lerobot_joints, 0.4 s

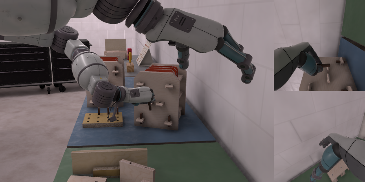R joints 117 61 -105 85 66 -40 97, 905 -434 456, 48 51 -72, 73 -69 0, 119, tips 21 -14 152, 34 129 154, 9 130 155. L joints 91 29 -109 90 -2 -92 57, 840 208 184, 38 82 -44, -91 24 -34, 0, tips 21 -45 153, 25 -69 155, 9 -56 79. Torso joints 541. Base. Camera 705 -1005 565, 7 96 -26, 100 -7 -1
{"right_j1.pos": 117.4, "right_j2.pos": 61.1, "right_j3.pos": -105.0, "right_j4.pos": 84.8, "right_j5.pos": 66.5, "right_j6.pos": -39.8, "right_j7.pos": 96.6, "right_grip.pos": 100, "right_thumb_x.pos": 21.2, "right_thumb_y.pos": -13.8, "right_thumb_z.pos": 151.8, "right_index_x.pos": 33.6, "right_index_y.pos": 129.0, "right_index_z.pos": 154.0, "right_middle_x.pos": 9.0, "right_middle_y.pos": 130.0, "right_middle_z.pos": 154.6, "left_j1.pos": 90.6, "left_j2.pos": 29.2, "left_j3.pos": -108.7, "left_j4.pos": 90.2, "left_j5.pos": -1.9, "left_j6.pos": -92.0, "left_j7.pos": 57.5, "left_grip.pos": 0, "left_thumb_x.pos": 21.4, "left_thumb_y.pos": -45.3, "left_thumb_z.pos": 153.0, "left_index_x.pos": 25.0, "left_index_y.pos": -68.9, "left_index_z.pos": 154.9, "left_middle_x.pos": 8.9, "left_middle_y.pos": -55.6, "left_middle_z.pos": 78.8, "t1.pos": 541.3, "forward.pos": 0.0, "left.pos": 0.0, "turn_left.pos": 0.0}

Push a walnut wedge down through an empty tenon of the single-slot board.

{"right_j1.pos": 117.5, "right_j2.pos": 61.1, "right_j3.pos": -105.0, "right_j4.pos": 84.9, "right_j5.pos": 66.4, "right_j6.pos": -39.9, "right_j7.pos": 96.7, "right_grip.pos": 100, "right_thumb_x.pos": 21.2, "right_thumb_y.pos": -13.7, "right_thumb_z.pos": 152.1, "right_index_x.pos": 33.6, "right_index_y.pos": 129.6, "right_index_z.pos": 154.0, "right_middle_x.pos": 8.9, "right_middle_y.pos": 130.2, "right_middle_z.pos": 154.6, "left_j1.pos": 92.3, "left_j2.pos": 34.0, "left_j3.pos": -111.0, "left_j4.pos": 87.5, "left_j5.pos": -9.8, "left_j6.pos": -80.4, "left_j7.pos": 62.1, "left_grip.pos": 0, "left_thumb_x.pos": 24.4, "left_thumb_y.pos": -61.3, "left_thumb_z.pos": 147.0, "left_index_x.pos": 27.4, "left_index_y.pos": -53.3, "left_index_z.pos": 149.3, "left_middle_x.pos": 8.9, "left_middle_y.pos": -55.7, "left_middle_z.pos": 78.7, "t1.pos": 541.1, "forward.pos": 0.1, "left.pos": 0.1, "turn_left.pos": 0.0}
